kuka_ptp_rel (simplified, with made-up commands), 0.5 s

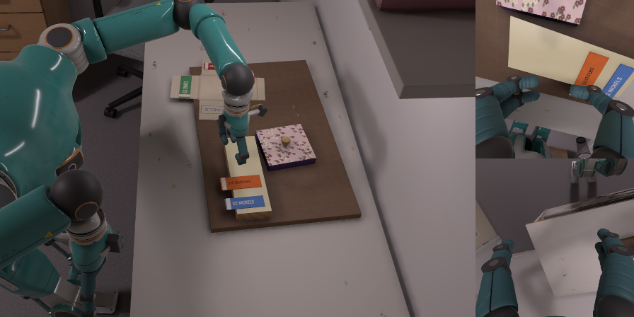R joints 61 122 -5 120 130 -100 -50, 336 -351 265, 0 0 -100, 0 100 0, 126, tips 0 -75 146, 12 74 147, -12 74 147. L joints 114 59 -75 99 -82 91 3, 520 130 97, -1 0 -100, 47 -88 -1, 42, tips 0 30 129, 12 -29 130, -12 -29 131. Torso joints 381. Base. Camera 584 -793 1106, -4 66 -75, 99 10 4

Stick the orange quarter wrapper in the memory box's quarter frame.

R: PTP_REL {A1 -0.06, A2 0.01, A3 0.08, A4 0.01, A5 0.02, A6 0.00, A7 0.03}
L: PTP_REL {A1 -0.75, A2 -11.11, A3 -1.38, A4 -10.34, A5 -3.79, A6 -1.78, A7 -11.63}
L: GRIP(42.1)
